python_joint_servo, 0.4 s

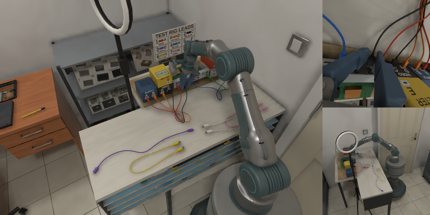R joints 10 43 73 14 66 -14, 682 -60 63, 0 22 -98, 3 97 22, 19. Torso joints 90. Base. Camera -101 427 873, 63 -27 -73, -45 -89 -6
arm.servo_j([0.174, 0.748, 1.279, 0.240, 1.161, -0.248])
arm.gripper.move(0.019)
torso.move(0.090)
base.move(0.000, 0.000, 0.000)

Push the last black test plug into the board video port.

arm.servo_j([0.159, 0.748, 1.273, 0.198, 1.143, -0.214])
arm.gripper.move(0.000)
